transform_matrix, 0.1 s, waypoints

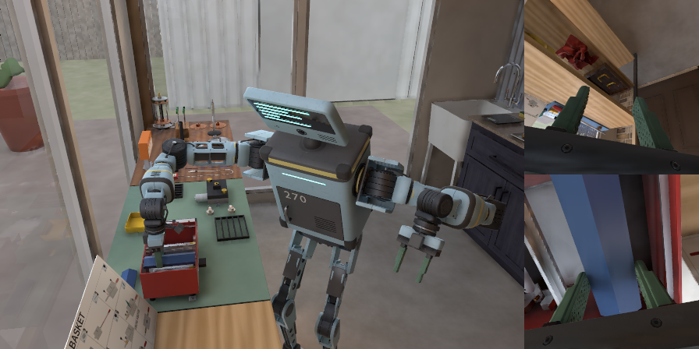R 540 -359 934, 0 1 -100, 76 65 1, 55. L 356 431 1088, 49 -9 -87, 19 98 0, 54. Base. Camera 1324 561 1840, -76 -48 -45, -53 85 0
right matrix: -0.648 0.762 0.004 0.540 0.762 0.648 0.011 -0.359 0.006 0.010 -1.000 0.934; gripper: 0.055
left matrix: -0.850 0.186 0.492 0.356 0.161 0.982 -0.094 0.431 -0.501 -0.001 -0.865 1.088; gripper: 0.054
base: 0.000 0.000 0.000

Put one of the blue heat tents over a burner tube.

right matrix: -0.648 0.762 0.004 0.540 0.762 0.648 0.012 -0.359 0.007 0.011 -1.000 0.910; gripper: 0.046
left matrix: -0.851 0.180 0.494 0.356 0.157 0.984 -0.089 0.431 -0.502 0.002 -0.865 1.088
